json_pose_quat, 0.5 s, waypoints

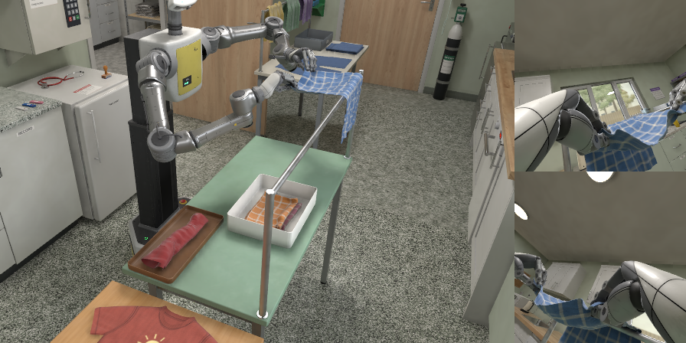R 659 -116 1243, 58 74 -34, 30 19 93, 0, tips 17 44 134, 24 55 136, 6 51 135, -12 52 131. L 660 107 1245, 63 -60 -49, -55 11 -83, 0, tips 17 -43 135, 26 -53 135, 9 -52 136, -11 -51 132. Base. Camera 1165 -1733 1847, -31 80 -51, 92 39 4
{"right": {"position": [0.659, -0.116, 1.243], "rotation": [0.156, 0.316, 0.756, 0.552], "gripper": 0.000, "thumb": [0.017, 0.044, 0.134], "index": [0.024, 0.055, 0.136], "middle": [0.006, 0.051, 0.135], "ring": [-0.012, 0.052, 0.131]}, "left": {"position": [0.660, 0.107, 1.245], "rotation": [0.125, -0.454, 0.735, -0.487], "gripper": 0.000, "thumb": [0.017, -0.043, 0.135], "index": [0.026, -0.053, 0.135], "middle": [0.009, -0.052, 0.136], "ring": [-0.011, -0.051, 0.132]}, "base": [0.000, 0.000, 0.000]}

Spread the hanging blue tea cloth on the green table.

{"right": {"position": [0.632, -0.118, 1.305], "rotation": [0.046, 0.411, 0.741, 0.529], "thumb": [0.021, 0.072, 0.121], "index": [0.021, 0.037, 0.128], "middle": [0.005, 0.043, 0.131]}, "left": {"position": [0.632, 0.108, 1.306], "rotation": [0.012, -0.485, 0.711, -0.510], "thumb": [0.021, -0.074, 0.121], "index": [0.020, -0.036, 0.128], "middle": [0.006, -0.043, 0.131], "ring": [-0.011, -0.052, 0.132]}}
